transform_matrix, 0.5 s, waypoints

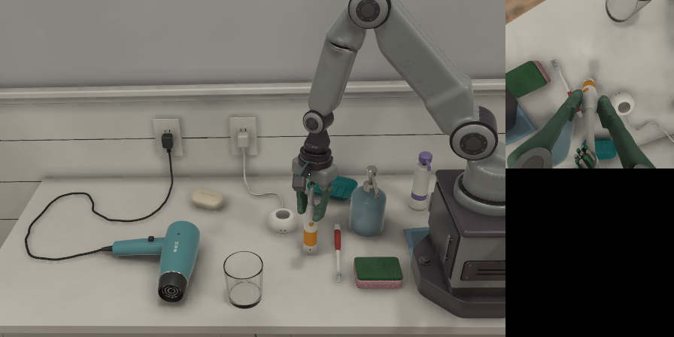R 330 -79 125, 5 5 -100, 77 -64 0, 24. Camera 399 841 859, 5 -83 -56, -100 -3 -4
matrix: 0.642 0.765 0.046 0.330 0.763 -0.644 0.052 -0.079 0.069 0.002 -0.998 0.125; gripper: 0.024

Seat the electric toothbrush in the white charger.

matrix: 0.545 0.837 0.039 0.375 0.836 -0.546 0.055 -0.155 0.068 0.003 -0.998 0.171; gripper: 0.013
